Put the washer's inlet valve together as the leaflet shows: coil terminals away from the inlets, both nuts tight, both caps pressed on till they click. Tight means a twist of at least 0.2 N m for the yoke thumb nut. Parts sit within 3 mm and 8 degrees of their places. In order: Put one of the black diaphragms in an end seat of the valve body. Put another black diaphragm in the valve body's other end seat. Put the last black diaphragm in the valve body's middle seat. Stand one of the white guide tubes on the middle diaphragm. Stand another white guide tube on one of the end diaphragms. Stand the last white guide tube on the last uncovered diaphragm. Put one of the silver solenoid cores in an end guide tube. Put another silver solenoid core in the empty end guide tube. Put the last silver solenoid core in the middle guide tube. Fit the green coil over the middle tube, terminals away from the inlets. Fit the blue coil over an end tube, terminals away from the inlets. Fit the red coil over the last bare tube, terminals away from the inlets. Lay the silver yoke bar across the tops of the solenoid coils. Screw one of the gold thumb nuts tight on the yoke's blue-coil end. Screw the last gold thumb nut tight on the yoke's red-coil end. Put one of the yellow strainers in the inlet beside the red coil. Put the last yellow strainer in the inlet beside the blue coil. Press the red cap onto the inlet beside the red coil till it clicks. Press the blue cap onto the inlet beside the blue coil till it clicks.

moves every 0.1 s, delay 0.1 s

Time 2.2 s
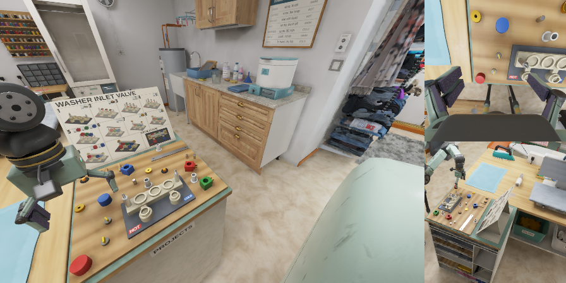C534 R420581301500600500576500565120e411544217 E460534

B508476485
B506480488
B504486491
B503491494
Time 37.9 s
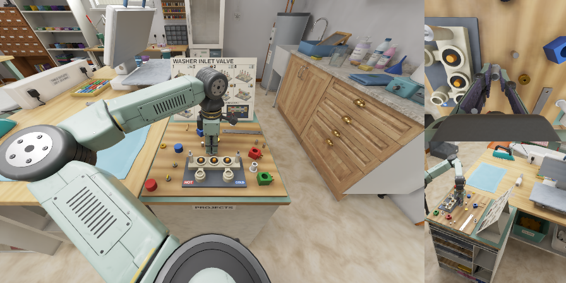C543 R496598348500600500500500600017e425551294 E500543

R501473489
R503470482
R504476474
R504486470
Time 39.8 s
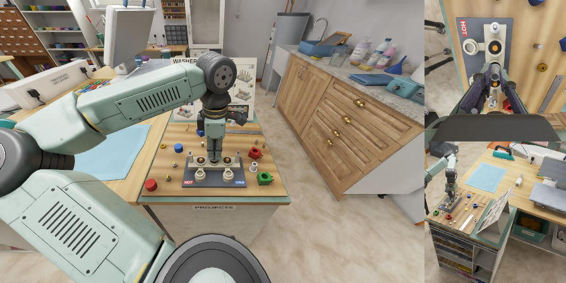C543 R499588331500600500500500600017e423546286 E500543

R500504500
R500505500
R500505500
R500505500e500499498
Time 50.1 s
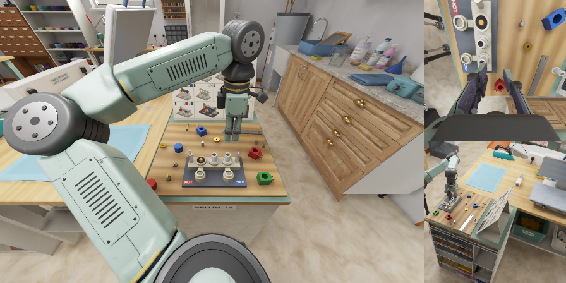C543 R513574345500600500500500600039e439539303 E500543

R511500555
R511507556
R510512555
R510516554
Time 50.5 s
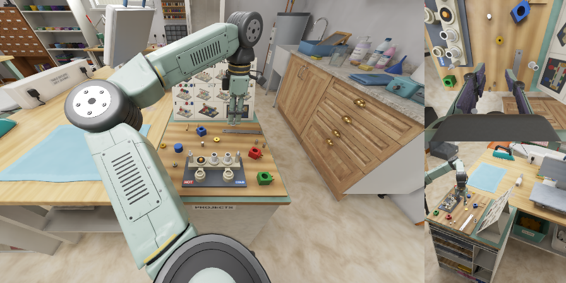C543 R517574368500600499500501600041e452541315 E500543

R510520552
R510524549
R508527543
R506527532
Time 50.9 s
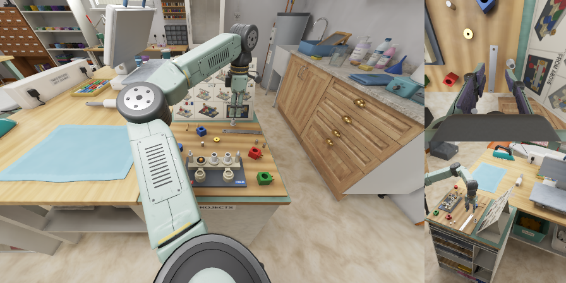C543 R521582388500600499500501600041e464547325 E500543

R504525521
R502519511
R501513505
hold
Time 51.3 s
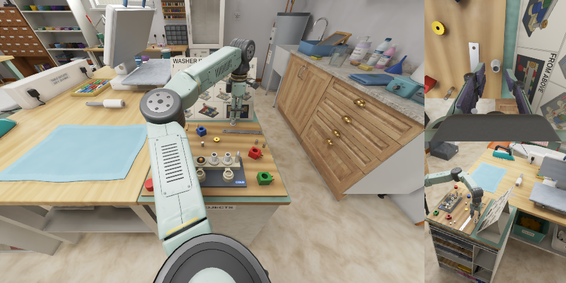C543 R523591396500600500500500600041e467551328 E500543

R500502500
hold
hold
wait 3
R500504500
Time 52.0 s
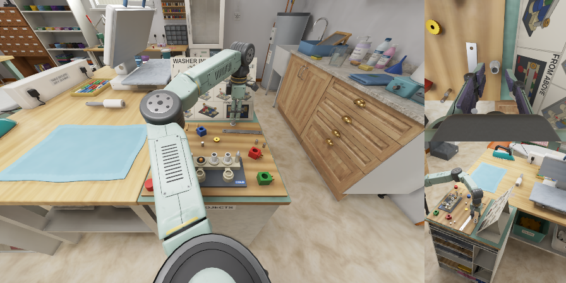C543 R523592396500600500500500600041e467551328 E500543

R500509500
R500513500
R499515500
R499513500
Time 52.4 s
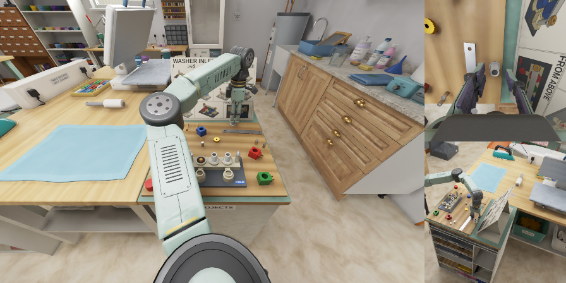C543 R523597396500600500500500600041e465553328 E500543

R500508500
R501503500
hold
R500500500500500500460
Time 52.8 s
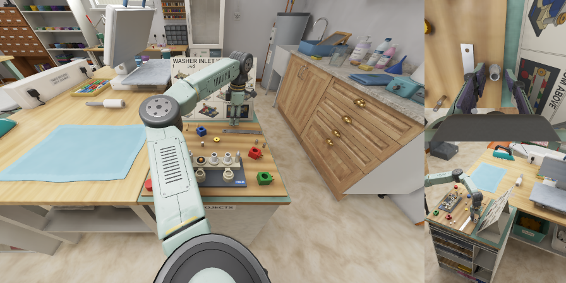C543 R523599396500600500500500600041e465554329 E500543

hold
hold
R500500500
hold
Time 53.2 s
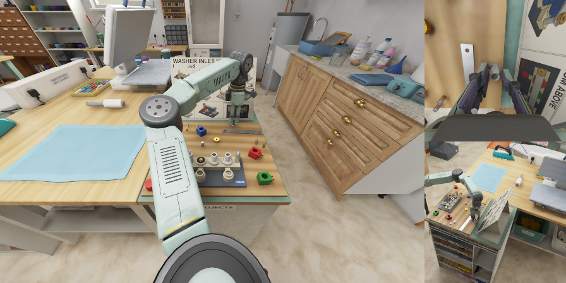C543 R523599396500600500500500600020e465554328 E500543

hold
hold
hold
hold
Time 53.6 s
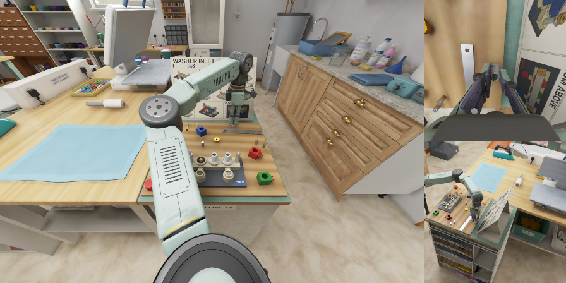C543 R523599396500600500500500600017e465554328 E500543

hold
R498488497
R495476491
R488469479
R482470467
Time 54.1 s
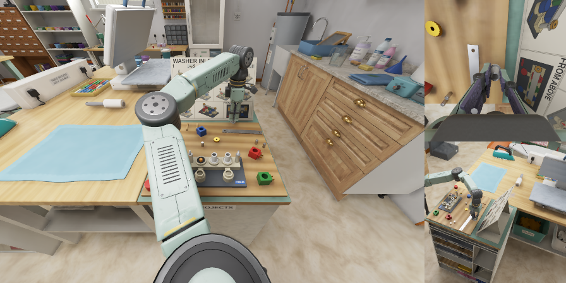C543 R520591392500600501500499600017e462550326 E500543

R477474458
R474480454
R473487451
R473490451
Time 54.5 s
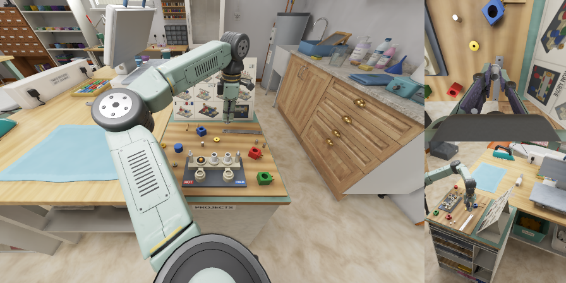C543 R510583374500600502500498600017e446545313 E500543

R473493450
R473496451
R472500450
R472502451
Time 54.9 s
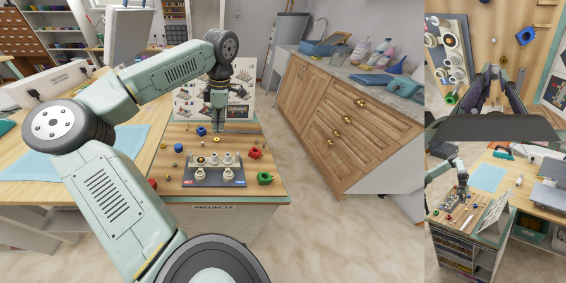C543 R497581350500600501500499600017e431544298 E500543

R474505453
R477508457
R482511466
R486513475
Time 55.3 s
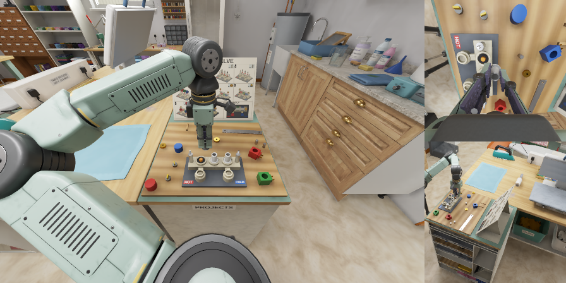C543 R489584335500600501500499600017e420548283 E500543

R492511485
R496509493
R499505498
hold
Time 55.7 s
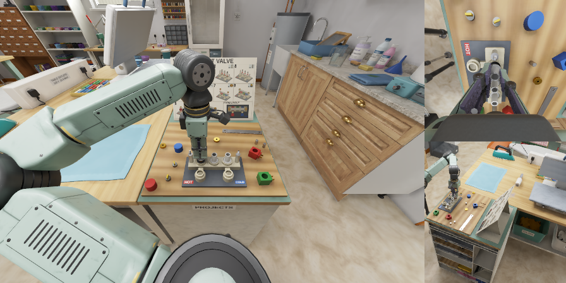C543 R487587331500600500500500600017e417551279 E500543

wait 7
R500501500
R500502500
R500504500
R500505500
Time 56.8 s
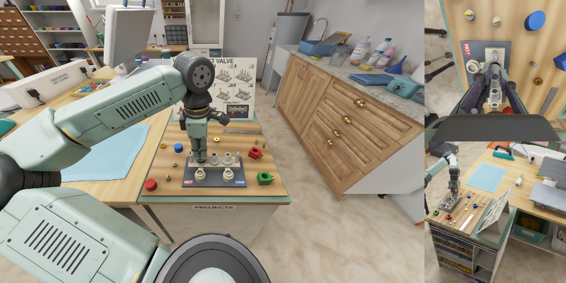C543 R487588331500600500500500600017e417551279 E500543

R499505500
R499505500
R500505500
R500504500
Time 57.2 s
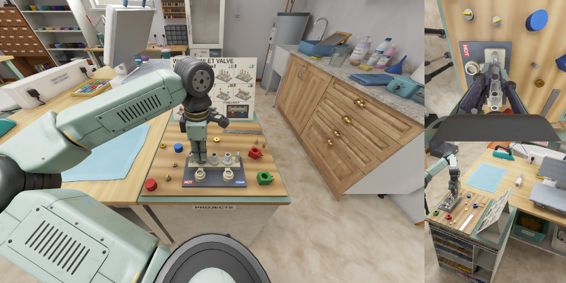C543 R487590331500600500500500600017e417553279 E500543

hold
hold
hold
R500500500500500500514
hold
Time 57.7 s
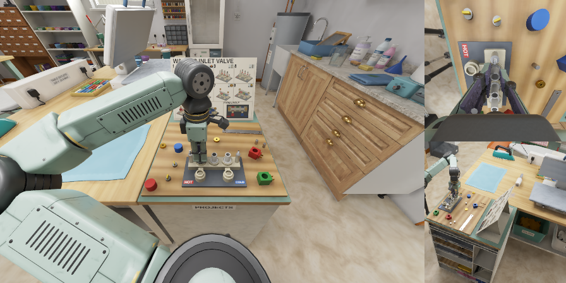C543 R487591331500600500500500600017e417553279 E500543

hold
hold
hold
hold
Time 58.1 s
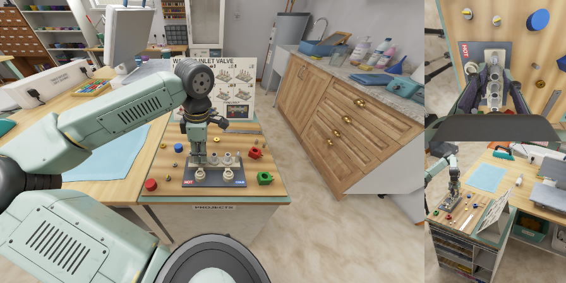C543 R487591331500600500500500600031e417553279 E500543

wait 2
R500488501e503491499
R500476503
R500467513
R501470525
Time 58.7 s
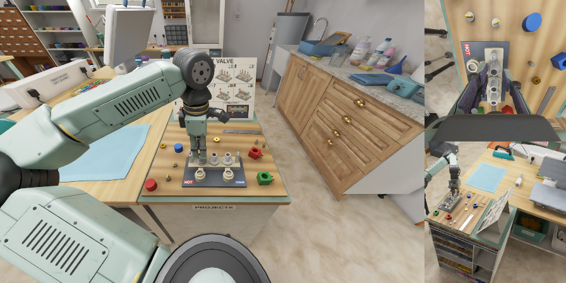C543 R487583333500600500500500600031e419548280 E500543

R500487537
R500509543
R500525541
R500530534
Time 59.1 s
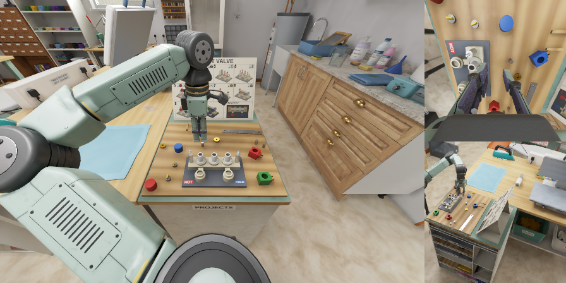C543 R487583350500600499500501600031e424548290 E500543

R500529524
R500525517
R500519510
R500511504
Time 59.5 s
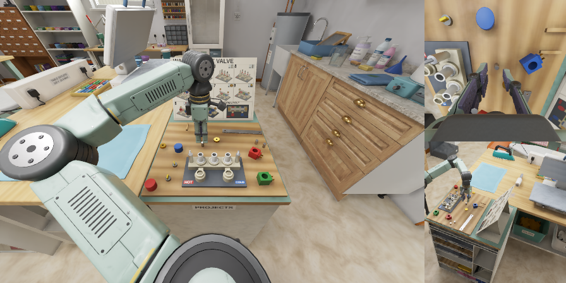C543 R487594357500600500500500600031e425553295 E500543

R500505501
hold
hold
hold
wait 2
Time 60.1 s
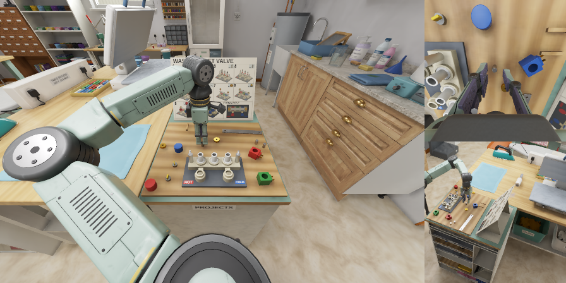C543 R487595358500600500500500600031e425554295 E500543

hold
R500502500
R500505500
R500508500
R500510500
R500508500
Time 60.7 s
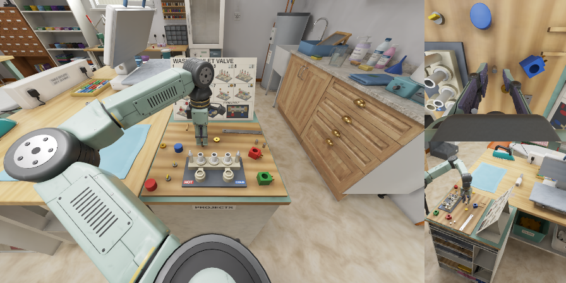C543 R487597358500600500500500600031e424555295 E500543

R500505500
hold
hold
R500500500500500499478
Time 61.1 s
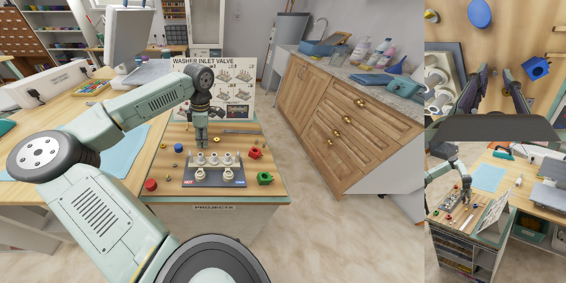C543 R487599358500600500500500600031e424556295 E500543

hold
hold
hold
hold
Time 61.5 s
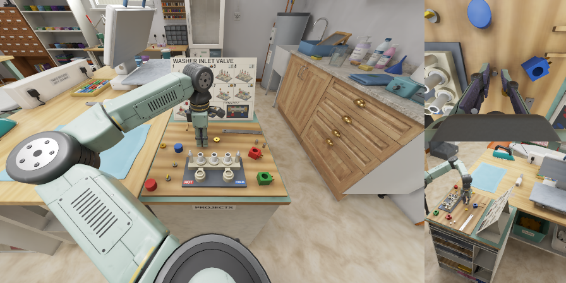C543 R487599358501600500500500600015e424556295 E500543

hold
hold
R500500500500500500497
hold
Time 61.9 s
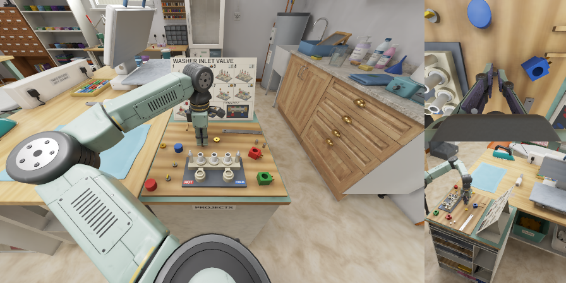C543 R487599358501600500500500600010e424556295 E500543

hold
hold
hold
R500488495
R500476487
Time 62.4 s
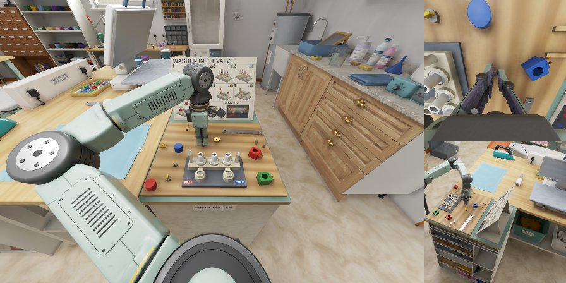C543 R487598357501600500500500600009e424555294 E500543

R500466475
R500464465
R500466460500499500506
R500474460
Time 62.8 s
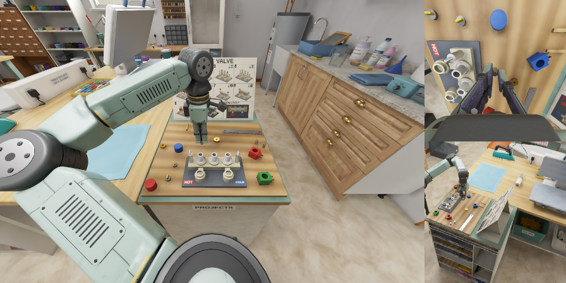C543 R487583344501600501499499600010e421549286 E500543

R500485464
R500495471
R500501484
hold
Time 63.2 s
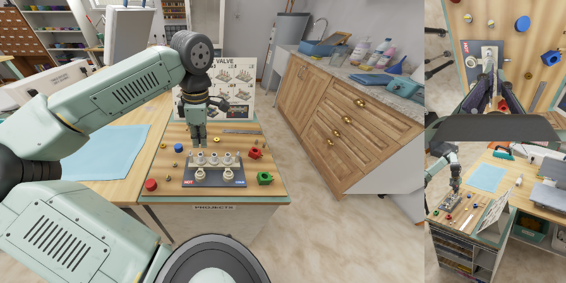C543 R487579332501600501499499600006e419547279 E500543

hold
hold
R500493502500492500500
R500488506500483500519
